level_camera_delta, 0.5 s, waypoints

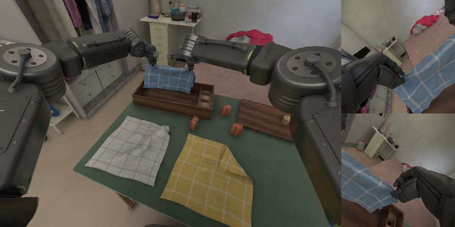R 94 316 597, 8 95 29, 25 -30 92, 3, tips 14 28 104, 19 50 104, 6 37 105, -8 36 48, -18 35 44. L -82 315 643, 8 95 29, -25 30 -92, 0, tips 13 -28 104, 20 -41 105, 5 -37 105, -8 -35 48, -18 -35 44. Base. Camera 480, 0 72 69, 100 0 0

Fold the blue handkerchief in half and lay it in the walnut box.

R496576481486500504497t499505499i500501500m499497498r500499500l500500500 L496576481487500504500t500493498i499502499m500503499r500500500l500501501 B500500500
